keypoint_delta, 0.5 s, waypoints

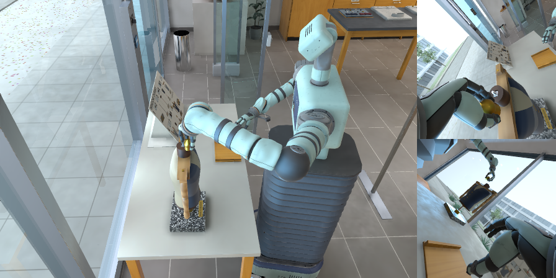R 158 1021 1294, -49 77 -42, -58 -64 -50, 64, tips 13 1 105, 20 78 105, 5 78 105. L -79 690 800, -1 100 0, 57 0 -82, 20, tips 13 -17 105, 21 -50 106, 6 -51 106. Base. Camera 1142, -1 64 77, 100 1 0

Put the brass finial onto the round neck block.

R499500500503504502498498498t500500500i500500500m500501500 L499500501492500511509500488t502482496i498509497m499507497 B500499438
